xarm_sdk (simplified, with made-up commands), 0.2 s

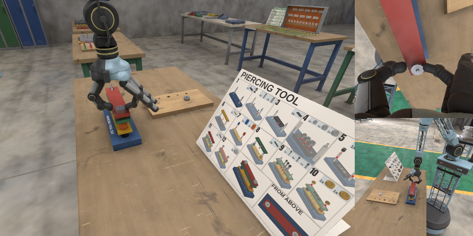R 410 -224 136, 2 -1 -100, 19 -98 2, 37, tips 0 -29 157, 30 119 162, 0 31 161, -30 125 157. Base. Camera -144 -483 471, 84 9 -54, 12 -99 1
arm.set_servo_cartesian([409.8, -223.6, 135.9, 179.0, -0.7, 11.2])
arm.set_gripper_position(206)
arm.move_thumb(0.0, -28.7, 157.2)
arm.move_index(30.3, 118.8, 162.1)
arm.move_middle(0.0, 31.5, 160.9)
arm.move_ring(-30.3, 124.6, 156.9)
base.move(0.0, 0.0, 0.0)

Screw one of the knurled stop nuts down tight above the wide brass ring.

arm.set_servo_cartesian([394.2, -222.6, 135.8, 179.3, -0.7, 11.1])
arm.set_gripper_position(196)
arm.move_thumb(0.0, -30.1, 158.5)
arm.move_index(30.3, 124.2, 156.6)
arm.move_middle(0.0, 27.6, 160.5)
base.move(-0.1, 0.0, 0.0)
